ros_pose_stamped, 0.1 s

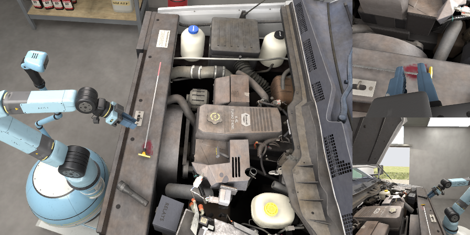R 465 147 1284, 72 15 -68, 42 -88 24, 22. Camera 842 -426 2322, -16 53 -83, 96 29 0
pose: {position: {x: 0.4646, y: 0.1466, z: 1.2839}, orientation: {x: 0.882, y: 0.248, z: 0.399, w: 0.025}}
gripper: {position: 0.0216}

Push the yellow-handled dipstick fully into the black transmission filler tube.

pose: {position: {x: 0.4700, y: 0.1197, z: 1.2550}, orientation: {x: 0.902, y: 0.180, z: 0.391, w: -0.020}}
